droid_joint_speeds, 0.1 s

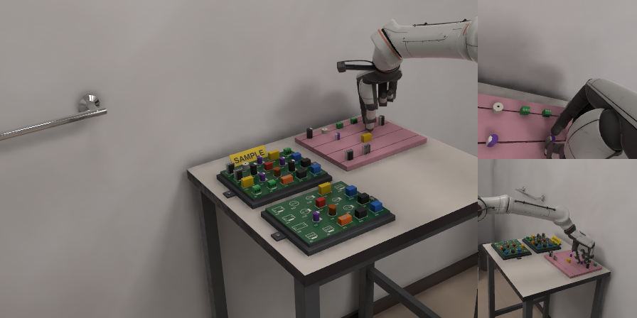R joints 6 47 56 -34 48 21, 890 -126 39, 4 -2 -100, 88 -48 5, 4, tips 21 48 177, 22 85 179, 9 62 106, -14 57 94, -30 55 85. Torso joints 348. Base. Camera -234 803 654, 81 -39 -44, -46 -88 -8

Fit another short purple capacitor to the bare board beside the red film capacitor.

[0.00, 0.00, 0.00, 0.00, 0.01, 0.00, 1.00, 0.000, 0.000, 0.000, 0.000, 0.000, 0.000, 0.000, 0.000, 0.000, 0.000, 0.000, 0.000, 0.000, 0.000, 0.000, 0.000, 0.000, 0.000, 0.00]
